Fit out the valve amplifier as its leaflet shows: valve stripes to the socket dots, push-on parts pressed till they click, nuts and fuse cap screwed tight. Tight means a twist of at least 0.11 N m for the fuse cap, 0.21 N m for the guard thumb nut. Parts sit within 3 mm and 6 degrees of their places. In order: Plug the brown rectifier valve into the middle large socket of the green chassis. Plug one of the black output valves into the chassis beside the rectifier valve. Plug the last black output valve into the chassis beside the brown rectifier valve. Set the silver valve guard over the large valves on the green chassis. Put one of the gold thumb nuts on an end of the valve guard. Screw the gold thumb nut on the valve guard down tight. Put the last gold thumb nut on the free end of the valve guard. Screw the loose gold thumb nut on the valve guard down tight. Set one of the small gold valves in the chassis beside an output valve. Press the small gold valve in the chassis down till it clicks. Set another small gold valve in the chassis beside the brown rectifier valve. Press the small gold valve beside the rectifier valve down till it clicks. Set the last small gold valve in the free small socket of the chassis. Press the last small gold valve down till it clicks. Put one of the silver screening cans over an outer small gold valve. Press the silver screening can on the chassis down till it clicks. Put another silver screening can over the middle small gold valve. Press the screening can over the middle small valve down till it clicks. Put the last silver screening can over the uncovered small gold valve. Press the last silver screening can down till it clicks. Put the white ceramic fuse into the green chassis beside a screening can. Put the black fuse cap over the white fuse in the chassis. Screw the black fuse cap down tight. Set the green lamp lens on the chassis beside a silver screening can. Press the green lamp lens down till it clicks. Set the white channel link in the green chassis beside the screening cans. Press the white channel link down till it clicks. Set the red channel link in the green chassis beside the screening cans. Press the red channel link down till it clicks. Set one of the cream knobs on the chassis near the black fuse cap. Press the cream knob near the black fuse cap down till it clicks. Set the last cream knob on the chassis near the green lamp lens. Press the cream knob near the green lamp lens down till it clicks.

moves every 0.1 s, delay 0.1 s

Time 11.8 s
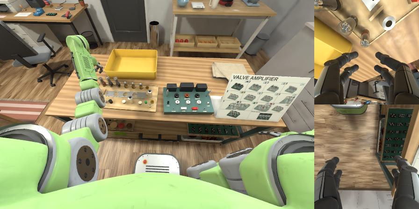C559 R652646272500600500502500600126t518426647i518574647m482574647r482426647e582607252 L390632404478594527423500436040t518528647i518472646m482472646r482528646e428598318

hold
L505502501500501500500
L509503503500502500500
L507502502
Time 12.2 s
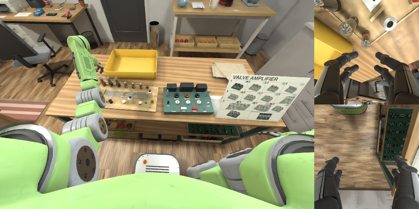C559 R652646272500600500502500600126t518426647i518574647m482574647r482426647e582608252 L391633404479594527422500437040t518528647i518472646m482472646r482528646e428598318

hold
hold
hold
L499507498
L499514497
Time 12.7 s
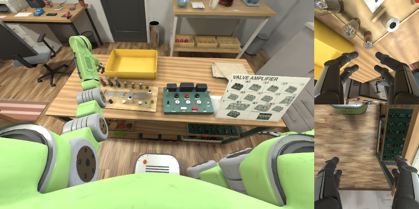C559 R652646272500600500502500600126t518426647i518574647m482574647r482426647e582608252 L392633405479594527422500438040t518528647i518472646m482472646r482528646e429598318

L498517496
L498516497500499500500
L499516498
L500516498
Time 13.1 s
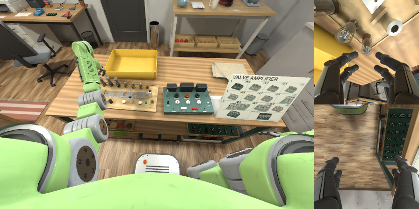C559 R652646272500600500502500600126t518426647i518574647m482574647r482426647e582608252 L392640404479594526422500437040t518528647i518472646m482472646r482528646e429601317

L500511498
L500507499
hold
hold
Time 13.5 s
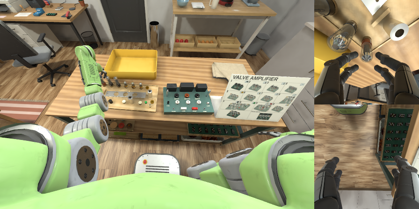C559 R652646272500600500502500600126t518426647i518574647m482574647r482426647e582608252 L392645404479594526422500437040t518528647i518472646m482472646r482528646e429603316

hold
Lt500494500i500505500m500505500r500495500
Lt500488500i500511500m500511500r500489500
Lt500488500i500511500m500511500r500489500
Lt500498500i500502500m500502500r500498500
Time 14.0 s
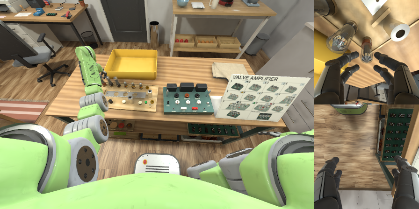C559 R652646272500600500502500600126t518426647i518574647m482574647r482426647e582608252 L392646404479594526422500437031t518523647i518476646m482476646r482524646e429604316

Lt500491496i500514495m500512496r500488496
Lt500478489i500531485m500527486r500473486
Lt500468482i500544473m500540474r500460474
Lm500531479r500469479
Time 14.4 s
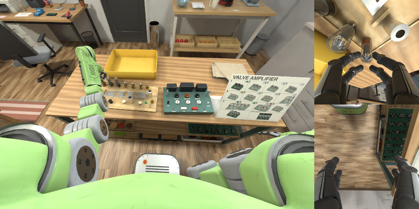C559 R652646272500600500502500600126t518426647i518574647m482574647r482426647e582608252 L392646404479594526422500437023t518519646i518480646m482490643r482510643e429604316

Lt500468482i500545472m500527482r500473482
Lt500468483m500527483r500473483
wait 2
L500498499
L500496499
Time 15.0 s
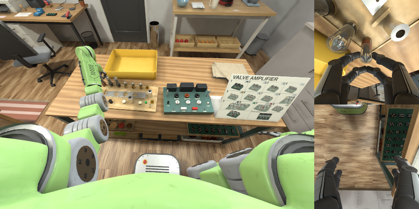C559 R652646272500600500502500600126t518426647i518574647m482574647r482426647e582608252 L392646404479594526422500437021t518517645i518480646m482495640r482505640e429604316

L500491499
L500486499
L500480499
L500476499
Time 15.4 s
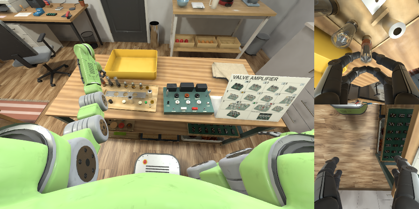C559 R652646272500600500502500600126t518426647i518574647m482574647r482426647e582608252 L392642404479594526422500437021t518517645i518480646m482495640r482505640e429603316

L500480499
L500490499
hold
hold
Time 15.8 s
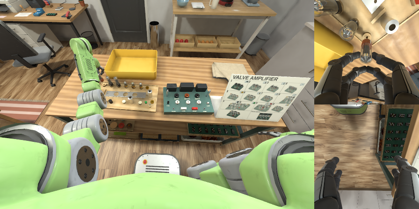C559 R652646272500600500502500600126t518426647i518574647m482574647r482426647e582608252 L392635404479594526422500437021t518517645i518480646m482495640r482505640e429600318

hold
L504480498
L509462497
L518455495
L527459493
